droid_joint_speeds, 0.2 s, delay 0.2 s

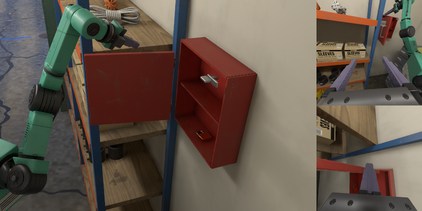R joints 136 -12 51 41 -66 -97 100, 501 -344 1626, 84 -22 -50, 33 -52 79, 0. L joints 11 70 44 91 -44 97 -25, 334 305 1435, 44 -87 -24, -84 -49 23, 80. Torso joints 881. Camera -383 -819 2009, 78 33 -53, 41 -91 4

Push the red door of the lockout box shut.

[-0.09, -0.18, 0.25, 0.14, -0.30, -0.12, -0.16, 1.00, 0.00, -0.04, 0.05, 0.02, -0.02, 0.03, 0.02, 0.00, 0.005]
